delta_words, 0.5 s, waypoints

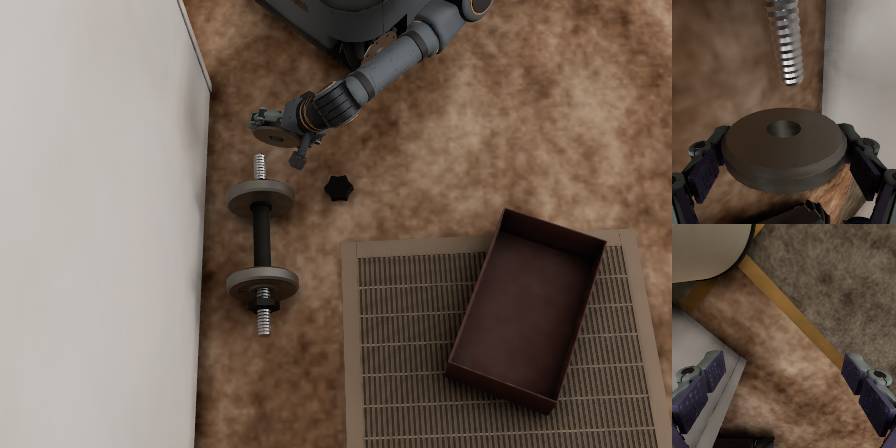R -632 1279 985, 0 100 0, -72 0 69, 106. L -207 1418 851, -56 79 24, -80 -60 8, 95. Camera 1508, -6 91 42, 100 6 0

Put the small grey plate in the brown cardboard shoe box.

R right 0 tipaway 0 L right 147 up 38 near 56 tipnear 8 cw 33 tipright 10 close 9
